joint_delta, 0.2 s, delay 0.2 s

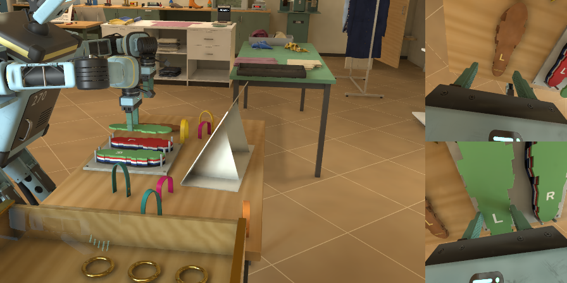R joints 122 3 -100 96 -86 80 -87, 417 62 104, 1 0 -100, -1 -100 0, 59. L joints 107 73 -73 124 92 -97 50, 404 349 159, 0 -1 -100, 1 -100 1, 76. Torso joints 407. Base. Camera 902 -1458 636, -11 93 -35, 99 12 2

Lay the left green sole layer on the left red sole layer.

R486493489491486489498486 L501503501503499501500500 T498 B500500500
